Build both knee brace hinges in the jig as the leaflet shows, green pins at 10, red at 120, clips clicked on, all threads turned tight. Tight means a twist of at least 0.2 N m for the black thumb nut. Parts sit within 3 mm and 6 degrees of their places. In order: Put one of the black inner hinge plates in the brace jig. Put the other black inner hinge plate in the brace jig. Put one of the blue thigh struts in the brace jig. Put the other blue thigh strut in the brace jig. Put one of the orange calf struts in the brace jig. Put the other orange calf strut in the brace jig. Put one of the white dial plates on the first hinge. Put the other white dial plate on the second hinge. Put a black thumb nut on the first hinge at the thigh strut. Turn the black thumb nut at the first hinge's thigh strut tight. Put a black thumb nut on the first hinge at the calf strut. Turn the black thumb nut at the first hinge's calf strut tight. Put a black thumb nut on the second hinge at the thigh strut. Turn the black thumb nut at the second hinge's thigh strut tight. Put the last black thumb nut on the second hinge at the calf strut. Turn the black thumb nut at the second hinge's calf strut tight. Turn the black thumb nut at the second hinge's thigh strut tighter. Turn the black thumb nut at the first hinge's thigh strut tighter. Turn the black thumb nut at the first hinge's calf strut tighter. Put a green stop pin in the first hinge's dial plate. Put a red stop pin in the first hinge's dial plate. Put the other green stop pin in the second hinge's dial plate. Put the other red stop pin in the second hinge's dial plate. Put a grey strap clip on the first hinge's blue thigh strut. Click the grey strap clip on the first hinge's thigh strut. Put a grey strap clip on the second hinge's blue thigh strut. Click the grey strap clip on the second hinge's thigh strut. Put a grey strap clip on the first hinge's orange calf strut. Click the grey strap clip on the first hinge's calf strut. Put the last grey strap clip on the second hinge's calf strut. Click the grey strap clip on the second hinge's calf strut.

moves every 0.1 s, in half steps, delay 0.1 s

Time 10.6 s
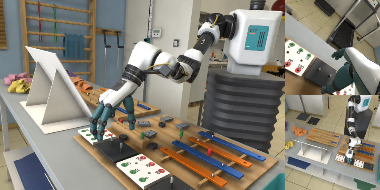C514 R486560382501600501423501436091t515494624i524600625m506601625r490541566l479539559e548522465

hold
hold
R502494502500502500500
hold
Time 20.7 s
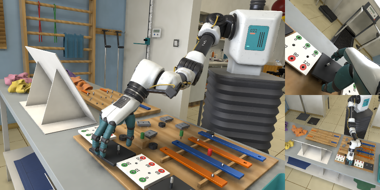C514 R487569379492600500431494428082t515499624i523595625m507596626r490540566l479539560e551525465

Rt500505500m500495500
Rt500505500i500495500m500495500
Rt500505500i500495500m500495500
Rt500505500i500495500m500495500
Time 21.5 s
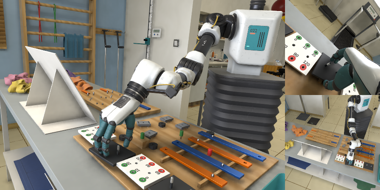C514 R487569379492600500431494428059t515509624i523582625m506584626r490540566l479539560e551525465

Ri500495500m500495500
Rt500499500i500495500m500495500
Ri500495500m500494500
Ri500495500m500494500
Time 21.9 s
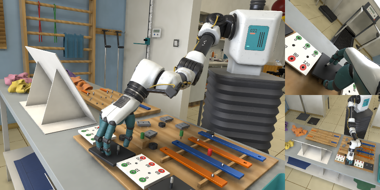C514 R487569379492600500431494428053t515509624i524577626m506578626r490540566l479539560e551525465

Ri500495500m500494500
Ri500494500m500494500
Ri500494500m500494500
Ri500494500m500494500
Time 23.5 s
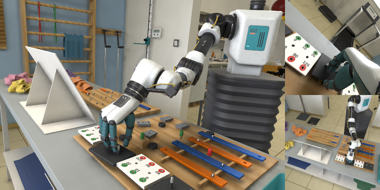C514 R487569379492600500431494428024t515512624i524552625m506550625r490540566l479539560e551525465

Rt501517497r500500497l501500497
Ri499496499m500498499r500500497l501501498
Rt500504500l501501498
Rt500505499i499497500m500499500r500500497l500500498
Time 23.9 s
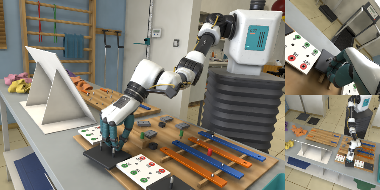C514 R487569379492600500431494428000t516533621i522545622m505543621r490540562l479540556e551525465

R502490502t499500503i502506503m501507504r500500505l500499504
R502482502t499500503
R500460502t499502502
R500446502t500506501
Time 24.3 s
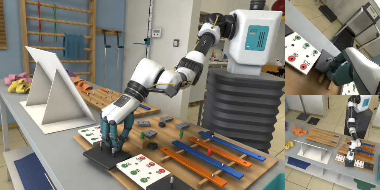C514 R487568379492600500431494428000t515534624i523549625m506549624r491540565l479539558e551525465

R502454502t500507500
Rt500507500
Rt501507498i499497499m500498499
R502496502t501511496i498495498m499495498r499500497l500500498
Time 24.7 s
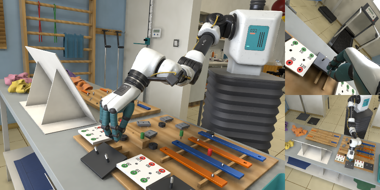C514 R487561379492600500431494428000t515540625i524551626m507551625r491540566l479539559e550524465

Rt501511495i498494498m499494497l500500497
Rt500504498i500498499m500498499r500500497l501500497
Rt501503499r500500497l501501498
Ri500499500l500500498
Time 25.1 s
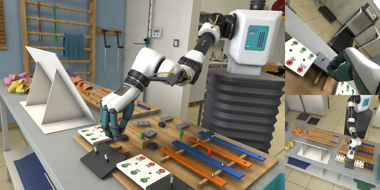C514 R487561379492600500431494428000t515542624i523550625m506550625r490540563l479539557e550524465

Rt500497501i501508502m499496496l500500499
Rt499479503i500526504m498489482r500500501
Rt499467503i495543501m498488466r500500502l501500501
Rt499459499i494545497m500497458l500500503
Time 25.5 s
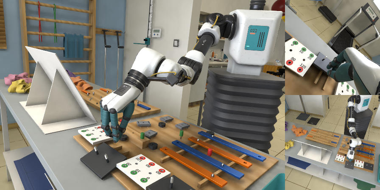C514 R487561379492600500431494428001t515535626i524557628m505545618r490540561l479539555e550524465

Rt501469496i494527496m501505470r500500502l500500503
Rt501479495i495516495r500500502l500500503
Rt501489497m501503496r500500502
Rm501501499r500500502
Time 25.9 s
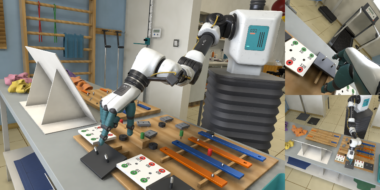C514 R487561379492600500431494428062t515493624i517598626m505543575r490540564l479539558e550524465

Rt500498500
hold
hold
hold
R502482502t500509501i500491500
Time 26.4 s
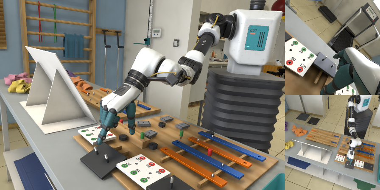C514 R487561379492600500431494428070t515488623i516601625m506544574r490540566l479539559e550524465

R502468502t500512501i500489500
R502470502t500515501i500489500
Rt500513500i500490500
Rt500513500i500488500
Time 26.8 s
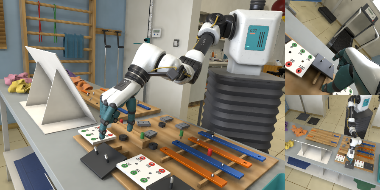C514 R487557379492600500431494428052t515500624i516590625m506544574r490540566l479539559e549523465

Rt500513500i500489500
Rt500512500i500489500
Rt500510500i500488500
Rt500509500i500488500
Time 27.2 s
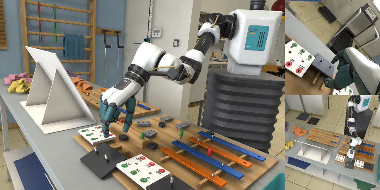C514 R487557379492600500431494428029t515516624i516576626m506544574r490540566l479539559e549523465

Rt500509500i500494500
Rt500506500i500497500
Rt500504499i500493498m500500499 B504504505
Rt500504500i500497500m499500500 B513513515
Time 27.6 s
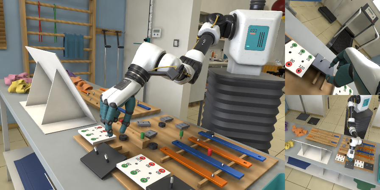C514 R487557379492600500431494428014t515527625i516566626m506544574r490540566l479539559e549523465

Rt500505499i500494499m500500499 B524524527
R511496492500500502500t500499500i500501500m500500501 B531532536
Rt499500500 B534535539
Rt500500501 B530532535
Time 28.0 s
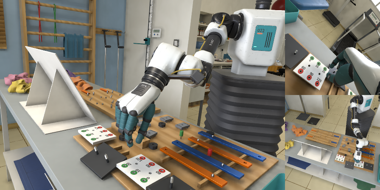C514 R508557356492600499437494422008t515530624i516561625m506544574r490540566l479539559e565524444

Ri499502501 B522523526
B511511513
hold
hold
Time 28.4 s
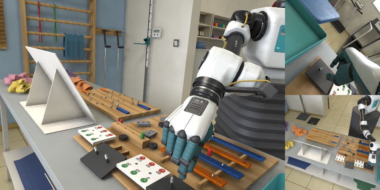C514 R525557339491600499442494419008t515531625i515564626m506544575r490540566l479539559e573524434

hold
hold
hold
hold
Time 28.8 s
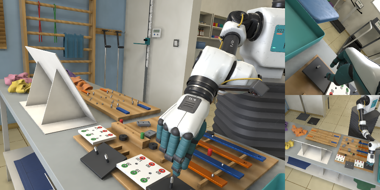C514 R523557341492600498442494419008t515531625i515564626m506544575r490540566l479539559e573523434

hold
hold
hold
hold
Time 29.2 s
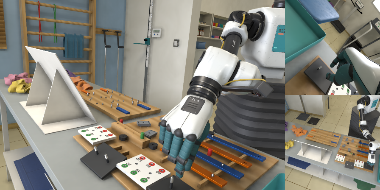C514 R524557340492600498442494419008t515531625i515564626m506544575r490540566l479539559e573523434

R486496513500502500500
R467494528500504498500
R438496548500508498500
R420496561501512496500
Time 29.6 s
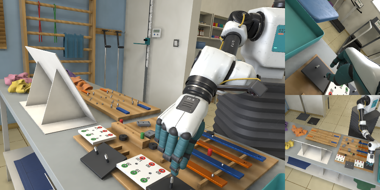C514 R521557343492600499441494420008t515531625i515564626m506544575r490540566l479539559e571524436

R409496567501512496500
R411494567499512496500
R413496567499512496500
R411494569501514496500
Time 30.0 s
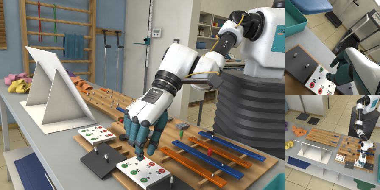C514 R504557355495600499435496424008t515531625i515564626m506544575r490540566l479539559e560524444

R409494569501512496500
R413496567501512496500
R418496562499512496500
R429496556499510496500
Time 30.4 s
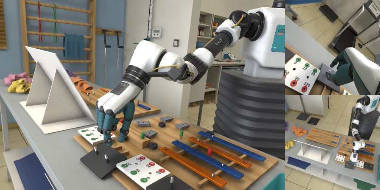C514 R483557369499600500428499431008t515531625i515564626m506544575r490540566l479539559e547518453

R452508539500506498500
R477518520500504500500
R495516507
R503504504
